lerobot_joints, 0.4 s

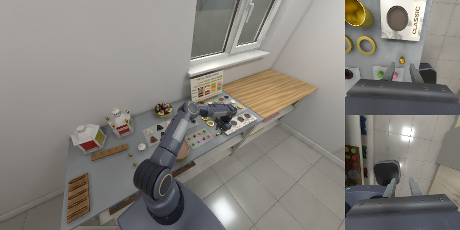R joints -27 -11 -29 118 -27 72 6, 301 -309 314, 0 0 -100, 0 -100 0, 35. L joints 16 75 40 49 -63 73 8, 652 203 65, 0 0 -100, -25 -97 0, 40. Torso joints 560. Base. Head 47 46. Camera 28 59 795, 47 51 -72, 74 -68 0
{"right_j1.pos": -26.7, "right_j2.pos": -10.7, "right_j3.pos": -29.4, "right_j4.pos": 118.4, "right_j5.pos": -26.7, "right_j6.pos": 72.0, "right_j7.pos": 6.3, "right_grip.pos": 32, "left_j1.pos": 16.4, "left_j2.pos": 75.3, "left_j3.pos": 39.7, "left_j4.pos": 49.2, "left_j5.pos": -62.7, "left_j6.pos": 73.1, "left_j7.pos": 7.9, "left_grip.pos": 36, "t1.pos": 560.2, "forward.pos": 0.0, "left.pos": 0.0, "turn_left.pos": 0.0, "pan.pos": 47.3, "tilt.pos": 46.0}

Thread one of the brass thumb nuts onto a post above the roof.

{"right_j1.pos": -26.7, "right_j2.pos": -10.7, "right_j3.pos": -29.4, "right_j4.pos": 118.4, "right_j5.pos": -26.7, "right_j6.pos": 72.0, "right_j7.pos": 6.2, "right_grip.pos": 32, "left_j1.pos": 16.5, "left_j2.pos": 75.8, "left_j3.pos": 39.5, "left_j4.pos": 48.9, "left_j5.pos": -62.7, "left_j6.pos": 72.6, "left_j7.pos": 7.8, "left_grip.pos": 36, "t1.pos": 560.2, "forward.pos": 0.1, "left.pos": -0.1, "turn_left.pos": 0.0, "pan.pos": 47.2, "tilt.pos": 46.0}
